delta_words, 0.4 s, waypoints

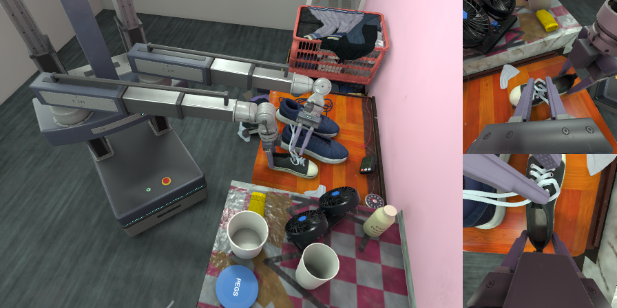R 156 880 642, 20 98 -5, -25 0 -97, 51. L 235 809 629, -33 68 -66, -89 0 45, 24. Camera 912, -1 80 61, 100 1 0

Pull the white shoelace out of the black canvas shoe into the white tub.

R right 0 close 9 L left 1 up 1 away 3 tipaway 7 ccw 16 tipleft 15
